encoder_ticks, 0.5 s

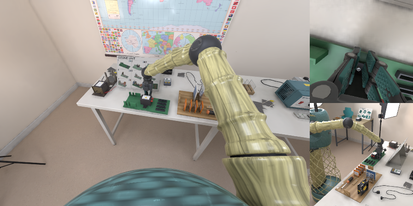R joints 107 2 35 68 -45 -52 56, 895 12 41, 0 0 -100, -27 -96 0, 16. Torso joints 801. Camera 131 -4 731, 70 -4 -72, -5 -100 0
3260,2074,2442,2819,1537,1455,2687,16,801

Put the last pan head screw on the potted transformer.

3292,2079,2444,2834,1550,1440,2683,16,801
